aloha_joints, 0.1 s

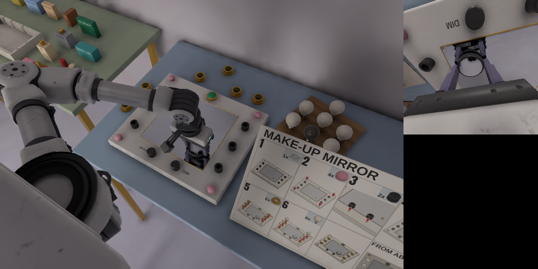R joints -72 92 104 137 105 76 112, 587 21 52, 11 -1 -99, -1 100 -1, 56. Torso joints 664. Base. Camera 243 -260 787, 44 33 -83, 53 -85 -6
[-1.248, 1.605, 1.815, 2.390, 1.831, 1.330, 1.961, 0.51, 0.664, 0.000, 0.000, 0.000]

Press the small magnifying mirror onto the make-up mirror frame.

[-1.245, 1.597, 1.832, 2.385, 1.848, 1.323, 1.960, 0.42, 0.664, 0.000, 0.000, 0.000]
